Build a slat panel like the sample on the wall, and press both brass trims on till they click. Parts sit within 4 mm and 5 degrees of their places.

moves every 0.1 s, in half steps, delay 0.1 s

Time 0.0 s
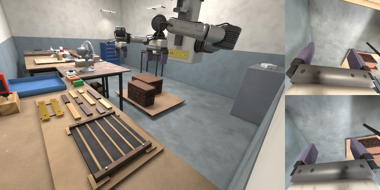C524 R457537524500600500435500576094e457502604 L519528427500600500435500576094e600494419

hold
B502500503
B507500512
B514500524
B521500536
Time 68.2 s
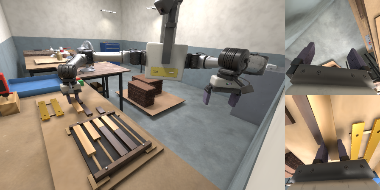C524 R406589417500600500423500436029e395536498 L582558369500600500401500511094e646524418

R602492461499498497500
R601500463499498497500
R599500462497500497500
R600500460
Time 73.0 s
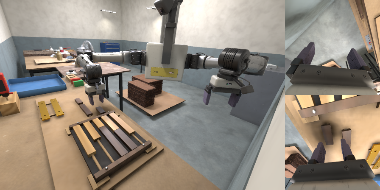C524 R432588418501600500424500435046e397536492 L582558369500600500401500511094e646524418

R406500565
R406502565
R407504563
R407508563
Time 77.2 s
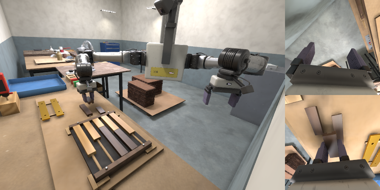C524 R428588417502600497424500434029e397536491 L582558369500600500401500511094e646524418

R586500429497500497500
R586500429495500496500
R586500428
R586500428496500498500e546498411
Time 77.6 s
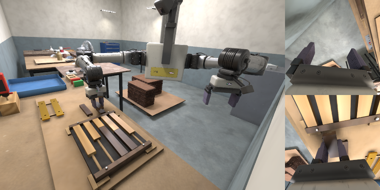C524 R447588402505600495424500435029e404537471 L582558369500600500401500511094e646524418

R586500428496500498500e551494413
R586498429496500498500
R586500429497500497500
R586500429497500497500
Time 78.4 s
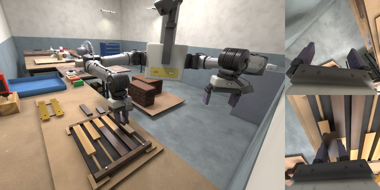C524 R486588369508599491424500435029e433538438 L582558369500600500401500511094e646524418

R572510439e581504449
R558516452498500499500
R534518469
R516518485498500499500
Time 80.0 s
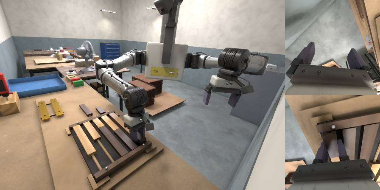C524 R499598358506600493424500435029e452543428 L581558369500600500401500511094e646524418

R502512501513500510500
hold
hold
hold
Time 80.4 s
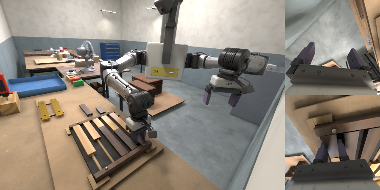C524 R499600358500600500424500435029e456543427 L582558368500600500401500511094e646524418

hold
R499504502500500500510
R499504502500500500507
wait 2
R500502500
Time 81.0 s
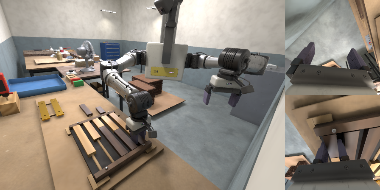C524 R499600358500600500424500435036e455543427 L582558369500600500401500511094e646524418

hold
R501496498
R500486500
R497470503
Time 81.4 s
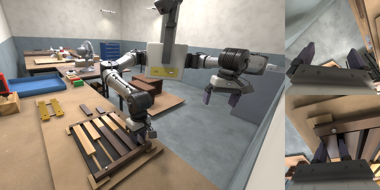C524 R499600358500600500424500435036e455543427 L582558369500600500401500511094e646524418

R481452518
R463444536500500500510e442462521
R443456557
R430476571
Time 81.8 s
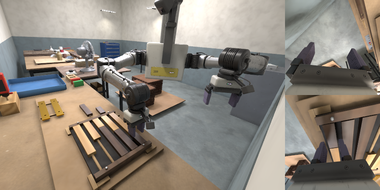C524 R494590363500600500424500435036e444537431 L582558368500600500401500511094e646525418

R424490577
R424498579502502501500
R422500578
R422500578e418494577
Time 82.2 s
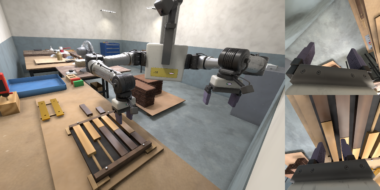C524 R476588382500600500423500436046e425536445 L582558369500600500401500511094e646525418

R422500578e426494578
R422500578e430492584
R424502579
R424502579500502500500
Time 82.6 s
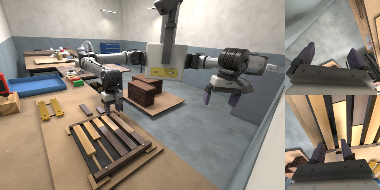C524 R461588396500600500423500436046e409535463 L582558369500600500401500511094e646524418

R425508576
R427514572
R439524560
R455532545
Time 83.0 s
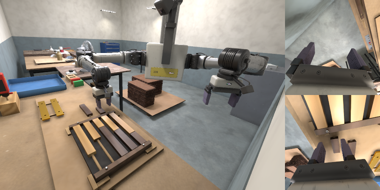C524 R446590412500600500423500437046e400537482 L582558369500600500401500511094e646524418

R474532528
R490524511
R499512502
hold
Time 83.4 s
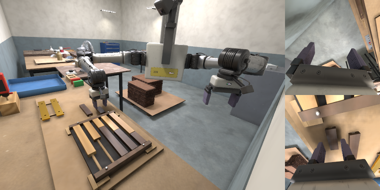C524 R441596417500600500423500436046e398538486 L582558369500600500401500511094e646524418

hold
R498516499500502500500
R498532499
R500536500
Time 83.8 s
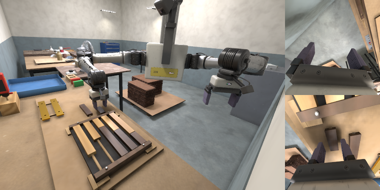C524 R441598417500600500422500437046e399539486 L582558369500600500401500511094e646524418

R500528500
R500514500
R500504500
hold
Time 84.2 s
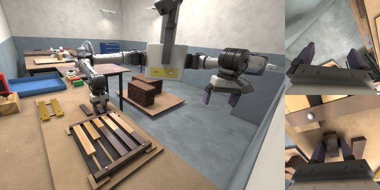C524 R441603417500600500422500437046e399540485 L582558369500600500401500511094e646524418

R500500500500502500460
R500500500500502500460
R500500500500500500460
R500500500500500500460
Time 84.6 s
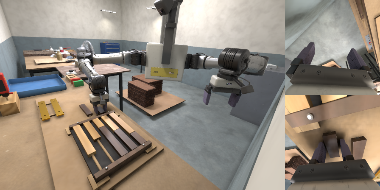C524 R441603417500600500422500438034e399540485 L582558369500600500401500511094e646524418

R500500500500500500466
hold
hold
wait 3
R500488500
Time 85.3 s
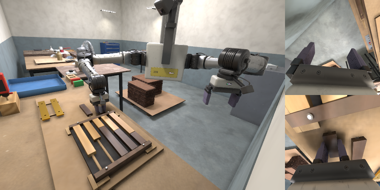C524 R441603417500600500422500438029e399540485 L582558369500600500401500511094e646524418

R498472499
R495448497498506499500e497478507
R487430494496512498500
R471432487493522497500
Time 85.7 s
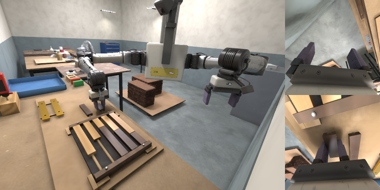C524 R440593416500600498419499441029e398537487 L582558369500600500401500511094e646524418

R456448480492530494500
R446470473491532496500
R441488470491532496500
R442498473491528496500
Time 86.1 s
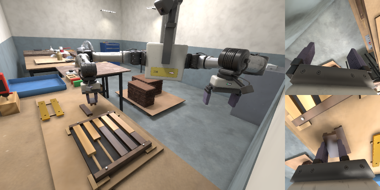C524 R429586411503600492408500461029e397535491 L582558369500600500401500511094e646524418

R451500477492522498500
R464500483494516499500
R476500489496510498500
hold
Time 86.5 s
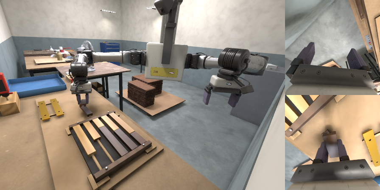C524 R420586407504599487404500473029e397536492 L582558369500600500401500511094e646524418

hold
R500500500
hold
B500500501
B500500508
B500500521
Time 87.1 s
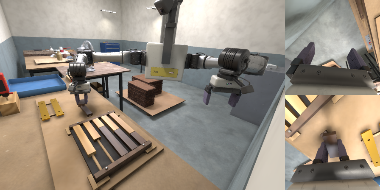C524 R420586407503599487404500473029e397536491 L582558369500600500401500511094e647524418

B500500536
B500500550
B500500560
B500500568
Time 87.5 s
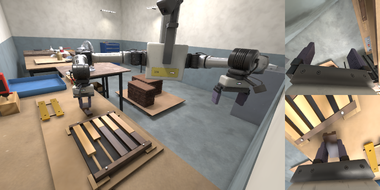C524 R434586393505599487408500462029e402536471 L599558374500600500400500499094e659524433

B500500573
B500500574
B500500571
B500500566
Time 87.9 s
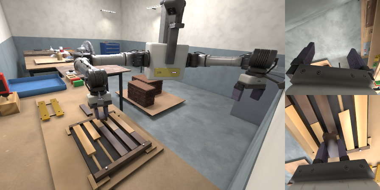C524 R464586372508599489418500443029e416536440 L629558388500600500402500478094e675524459

B500500557
B500500545
B500500531
B500500516
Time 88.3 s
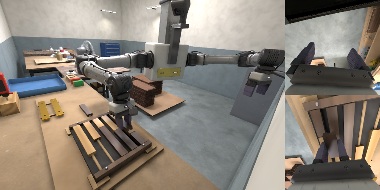C524 R489586360509599490429500430029e428536423 L649558403500600500407500462094e682524477

hold
hold
hold
hold
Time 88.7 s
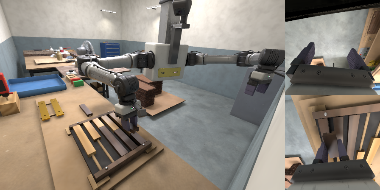C524 R490586359509599490429500430029e428536422 L650558404500600500408500461094e682524478

R499500498
R493500490
R482502479
R466504460500502500500
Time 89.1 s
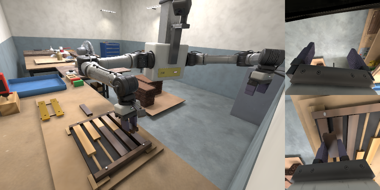C524 R488586357509599490429500430029e429536422 L650558404500600500408500461094e682524478

R452504444500504500500
R441504429500506500500
R438506424498506501500
R436508423498506501500
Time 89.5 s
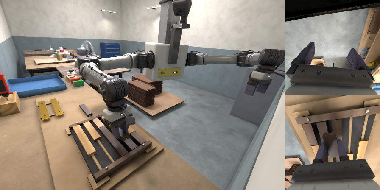C524 R478587345509599491427500432029e432537419 L650558404500600500408500461094e682524478

R440510427498506501500
R450516438
R462520451498504501500e528504477
R478520469e521502482
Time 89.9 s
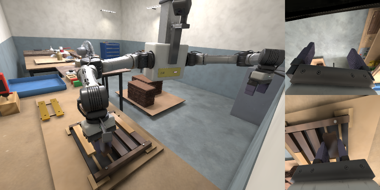C524 R466589331509599490425500434029e438538413 L650558404500600500408500461094e682524478

R489516485e512502489
R496512495500500500500
R500504500
hold
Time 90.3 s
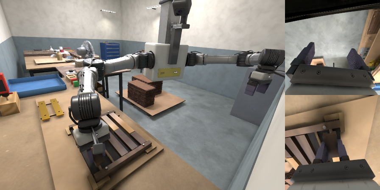C524 R464593328509599489424500435029e440539412 L650558404500600500408500461094e682524478

hold
R500504497
R500510497500500497500
R502514499
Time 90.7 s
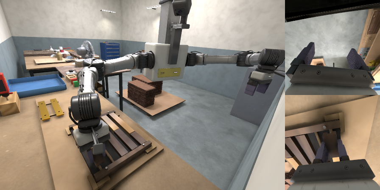C524 R464593328509599489424500435029e440539411 L650558404500600500408500461094e682524478

R500516500500500500500
R498516501
R497514502501500502500
R498514501507500507500
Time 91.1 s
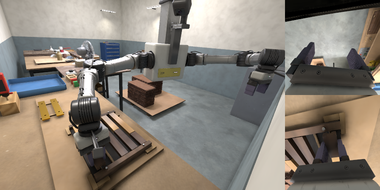C524 R464596328509599490424500435029e440540411 L650558404500600500408500461094e682524478

R500516500514500512500
R502516499514500512500
R501512502511500509500
R500508503507500507500
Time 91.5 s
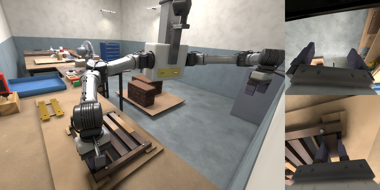C524 R464600328501600499424500435029e446541407 L650558404500600500408500461094e682524478

hold
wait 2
R500502500500500500510
R500502500500500500507
hold
